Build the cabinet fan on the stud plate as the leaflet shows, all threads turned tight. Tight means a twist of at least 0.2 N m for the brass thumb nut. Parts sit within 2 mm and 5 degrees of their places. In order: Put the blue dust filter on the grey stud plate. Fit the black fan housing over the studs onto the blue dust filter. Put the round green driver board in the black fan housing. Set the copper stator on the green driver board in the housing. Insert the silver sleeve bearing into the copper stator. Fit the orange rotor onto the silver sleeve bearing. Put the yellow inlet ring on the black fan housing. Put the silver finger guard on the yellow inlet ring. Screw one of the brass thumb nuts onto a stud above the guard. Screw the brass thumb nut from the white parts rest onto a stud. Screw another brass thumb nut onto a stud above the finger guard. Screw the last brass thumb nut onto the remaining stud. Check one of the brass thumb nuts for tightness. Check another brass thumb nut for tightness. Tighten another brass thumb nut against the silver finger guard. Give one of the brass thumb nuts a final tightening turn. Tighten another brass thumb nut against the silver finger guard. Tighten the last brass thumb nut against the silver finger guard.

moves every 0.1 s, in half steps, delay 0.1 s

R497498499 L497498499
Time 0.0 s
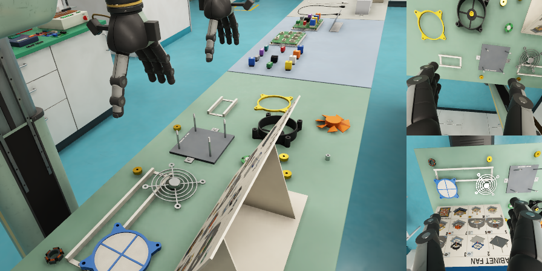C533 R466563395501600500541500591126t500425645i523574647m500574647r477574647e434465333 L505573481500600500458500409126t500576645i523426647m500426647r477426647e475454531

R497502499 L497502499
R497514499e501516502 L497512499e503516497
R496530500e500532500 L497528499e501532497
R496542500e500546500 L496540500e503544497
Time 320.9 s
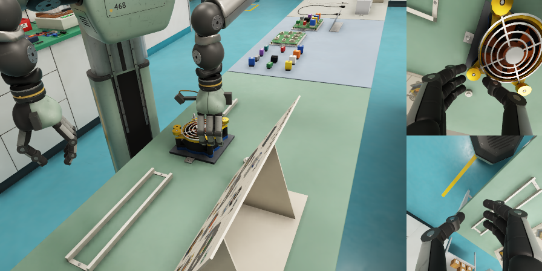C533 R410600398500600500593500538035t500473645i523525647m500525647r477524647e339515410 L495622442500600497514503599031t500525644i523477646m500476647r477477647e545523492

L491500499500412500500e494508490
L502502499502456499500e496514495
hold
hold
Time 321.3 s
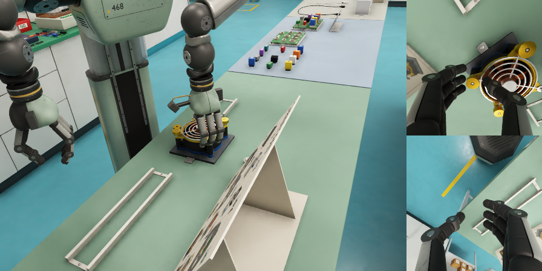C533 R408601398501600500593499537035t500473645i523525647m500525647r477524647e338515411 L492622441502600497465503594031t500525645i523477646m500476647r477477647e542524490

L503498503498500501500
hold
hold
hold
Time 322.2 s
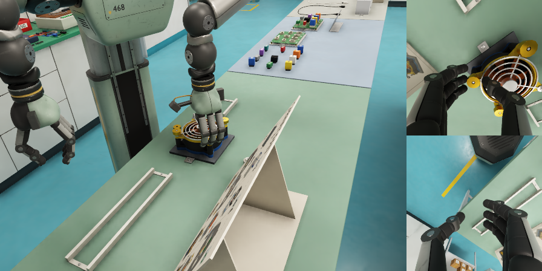C533 R408600398500600500593500537035t500473645i523525647m500525647r477524647e339516410 L493622441501600497465503594023t500522645i523481647m500481647r477482647e543524490

L501500504t500498500i500505500m500500499r500505500
L501500504t500498500i500501500m500503499r500502500
Lt500491496i500506498m500508497r500506498
Lt500485494i500508497m500512497r500508497
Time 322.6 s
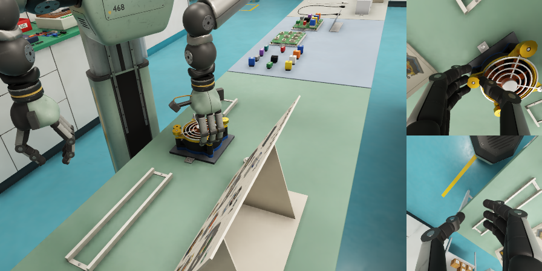C533 R408600398500600500593500537035t500473645i523525647m500525647r477524647e339516410 L493622441501600497465504594016t500517645i523486647m500484647r477487647e543524490

L501500504500504500500t500488495i500506498m500510498r500506498
L501498504500510500500t500488495i500504499m500511497r500505499
L503498503500524500500t500487494i500503499m500514495r500504498
L503498503500538500500t500485493i500503499m500515494
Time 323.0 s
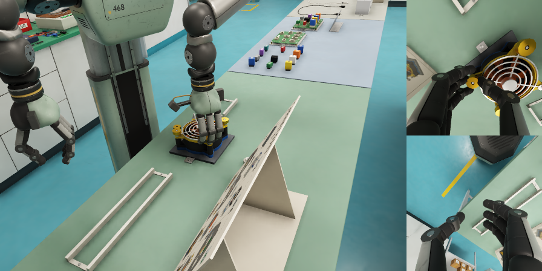C533 R408600398500600500593500537035t500473645i523525647m500525647r477524647e339515410 L492622442501600497470503595013t500514644i523493644m500483647r477493645e543524490

L504498505497562499500m500516494
L505498507497590499500t500484493i500503499m500517494r500503499e501478502
L505498507498604501500e501472502
L504498505498610501500m500519493e498470501
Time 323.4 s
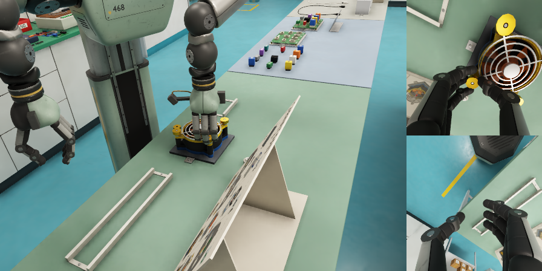C533 R408600398500600500593500537035t500473645i523525647m500525647r477524647e339516410 L493622442500600496522504597015t500514644i523496643m500482648r477493644e543521491

L506498504498612501500
L506498504497612499500t500485494i500499500
L505496502497612499500t500489495m500516494r500503499
L504498500498610501500t500489496i500499501e485468491
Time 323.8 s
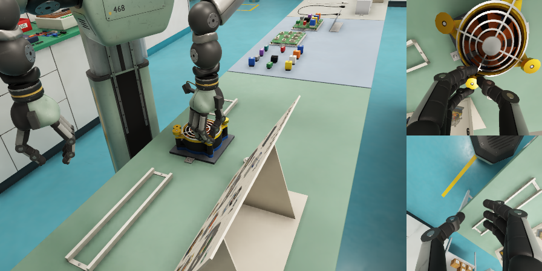C533 R408600398500600500593500538035t500473645i523525647m500525647r477524647e339516410 L494622443497600498586504550013t500513644i523497643m500482648r477494644e543516491

L504498500498608501500t500490496i500499501m500518494r500503499
L504496500497608499500r500502499
L503498501497608499500m500516494r500502499
L502498499498610501500t500494498i500497501m500514496r500501500e472468483
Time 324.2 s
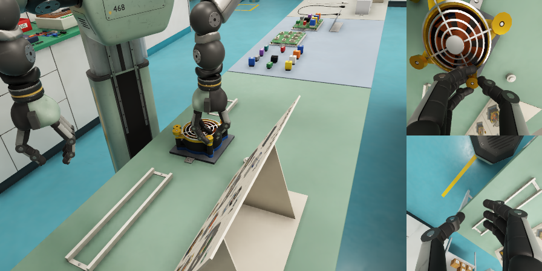C533 R409600398500600500593500537035t500473645i523525647m500525647r477524647e339516410 L495622443497600501596503472012t500513644i523496644m500483648r477494645e540509490

L503498497498608501500t500495498i500498501m500513495
L500498496497606499500t500494498m500512496
L500498496497610499500r500501500
L499496496498612501500t500494498m500510496e478486487
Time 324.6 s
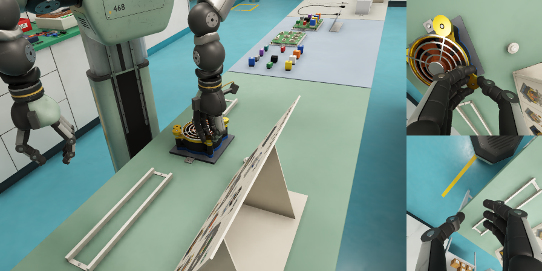C533 R409600398500600500593500538035t500473645i523525647m500525647r477524647e339515410 L496622442498600503546504411010t500513644i523494645m500485647r477494645e535503487

L497498497498610501500t500495498r500499500
L497498497498610501500t500495498i500499500m500510496e485498491
L495498498497610499500t500495498e488500492
L496498500498610501500m500512496r500498501e493502494
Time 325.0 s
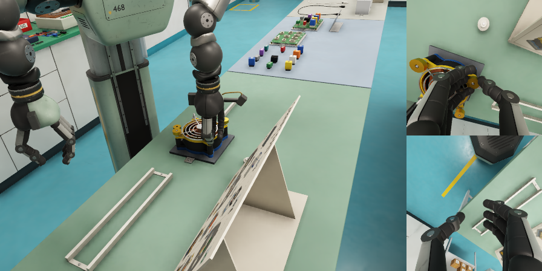C533 R408600398500600500593500537035t500473645i523525647m500525647r477524647e339516410 L496622441501600504467504406014t500515645i523493645m500483648r477495645e530500484

L496498501498608501500t500492497m500515495e489496494
L498498501497610499500t500488496i500502500m500519494e491498495
L498498501497610499500m500519493r500494502
L499500503498608501500t500489496m500516495r500492503e495496498
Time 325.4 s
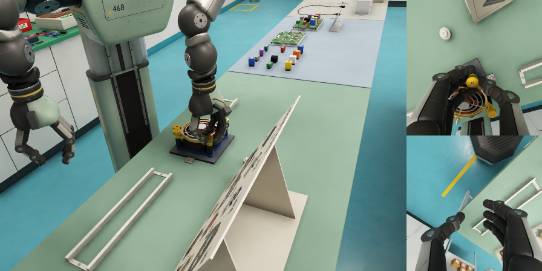C533 R408600398500600500593500537035t500473645i523525647m500525647r477524647e339516410 L494622440503600502409504458018t500516645i523493645m500480649r477499643e528499483

L501498502498578501500t500490496i500500499r500491503
L502498499498534501500i500499500r500490504
Lt500492497m500516495r500489505
Lr500488505
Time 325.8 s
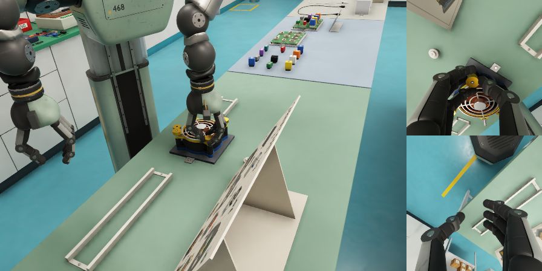C533 R408600398500600500593500537035t500473645i523525647m500525647r477524647e339515410 L494622441503600501400503502018t500515645i523494644m500479649r477500643e527498483

hold
L504500499498510501500
L504500499498524501500r500487505e504506500
L504498499497532499500e512514502
L504498499497534499500
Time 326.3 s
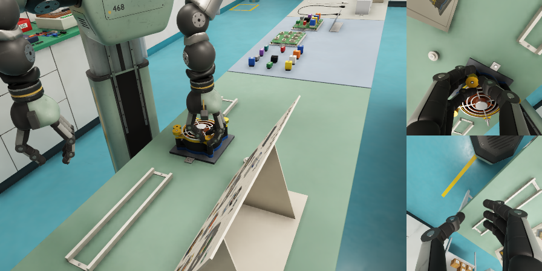C533 R408600398500600500593500537035t500473645i523525647m500525647r477524647e339515410 L493622441503600501401503511018t500515645i523494645m500479649r477500642e527498483

L504500499498526501500t500493498i500499501
hold
Lm500516495
L505500496499500498500m500515495
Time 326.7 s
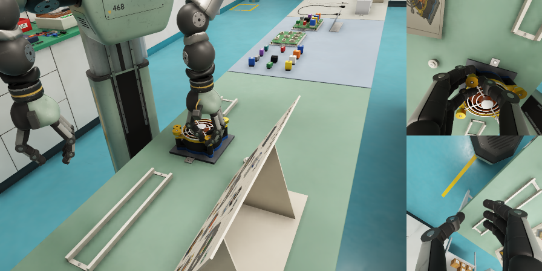C533 R408600398500600500593500537035t500473645i523525647m500525647r477524647e339515410 L493622441503600500404503528019t500516645i523493645m500479649r477501642e528499484

Lt500494498i500499500
Lt500495498m500513496r500487505
Lt500498499m500506499r500495503
Lt500501500i500501500m500500501r500499500
Li500499500m500499500
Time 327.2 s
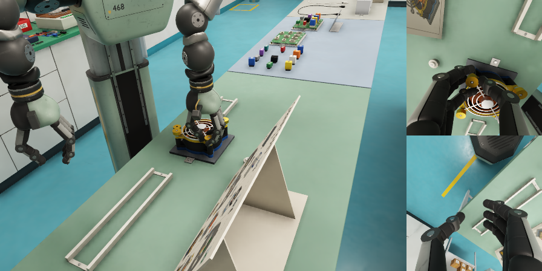C533 R408600398500600500593500537035t500473645i523525647m500525647r477524647e339515410 L493622441504600500404504528019t500516646i523492646m500479649r477501642e528499483

hold
Lt500501500i500498500m500499499r500496501
Li500497500m500498499r500494501
Lt500505499i500493500m500495499r500487503
Lt500508499i500488501m500495499r500477505
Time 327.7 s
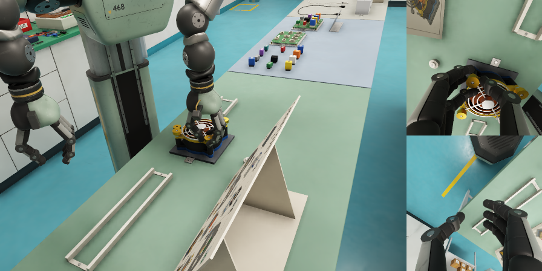C533 R408600398500600500593500537035t500473645i523525647m500525647r477524647e339515410 L493622441504600500404504528023t500519646i523491646m500478649r477502640e528499483

Lt500510499i500487501m500495499r500466507
L505498496t500506500i500490501m500498499r500463507
Lt500502500m500501499r500471503
Lm500502499r500496501
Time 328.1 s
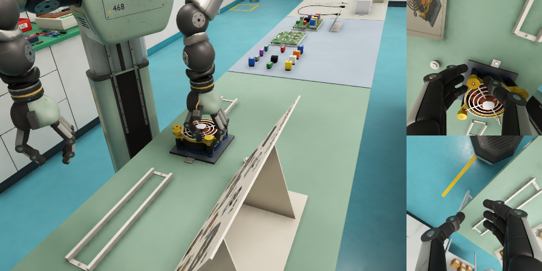C533 R408600398500600500593500537035t500473645i523525647m500525647r477524647e339515410 L494622440504600500404504528036t500527645i523478647m500472648r477475646e528499483

Lr500507500
Li500499500r500511500
Lm500501500
hold
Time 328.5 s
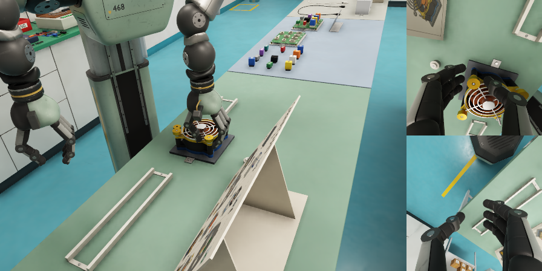C533 R408600398500600500593500537035t500473645i523525647m500525647r477524647e339515410 L494622440504600499404504528035t500527645i523476647m500474647r477471647e528499483

hold
Lr500501500
L501498504500496500500t500499500
L501498504500484500500t500496499i500502500m500502500r500502500
L503498501500464500500t500499500i500501500m500501500r500501500
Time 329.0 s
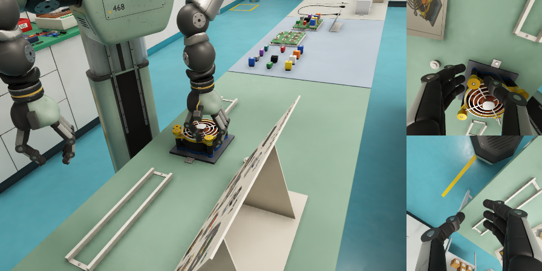C533 R408600398500600500593500537035t500473645i523525647m500525647r477524647e339515410 L494622440504600500404504527034t500527645i523475647m500475647r477475647e528499483

L504500500501434502500r500501500
L507500501501410502500m500501500r500501500
L508500503502400499500
L506498504502398499500
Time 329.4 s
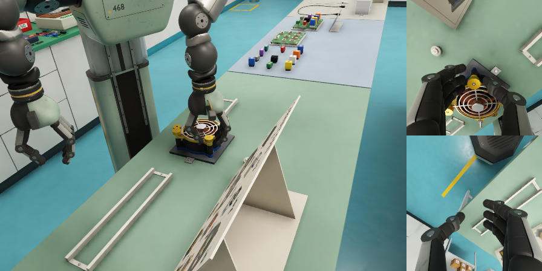C533 R408600398500600500593500537035t500473645i523525647m500525647r477524647e339515410 L495622440503600501402503482032t500526645i523476647m500476647r477476647e531503484

L505498507502400499500
L503498507500410500500
L501498504500450500500
L501500504
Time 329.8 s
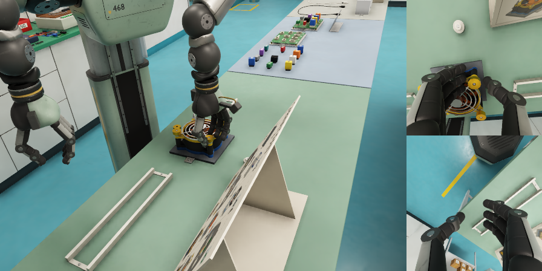C533 R408600398500600500593500537035t500473645i523525647m500525647r477524647e339515410 L496622440502600503438503422031t500526645i523476647m500477647r477477647e536509486

hold
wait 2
Lt500499500i500501500m500501500r500501500
Lt500495500i500504500m500504500r500504500
Lt500492500i500508500m500508500r500508500
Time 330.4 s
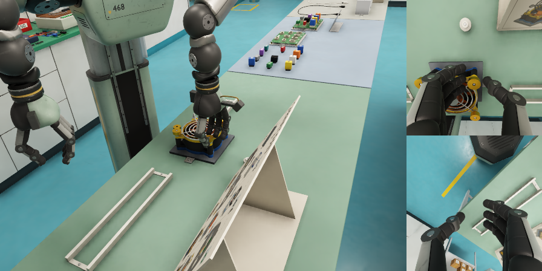C533 R408600398500600500593500537035t500473645i523525647m500525647r477524647e339515410 L496622441501600503444504417031t500526645i523476647m500477647r477477647e537510486

Lt500489500i500510500m500510500r500510500
Lt500496500i500501500m500501500r500501500
Lt500493498i500502499m500503499r500502499
Lt500487494i500504498m500507497r500504498
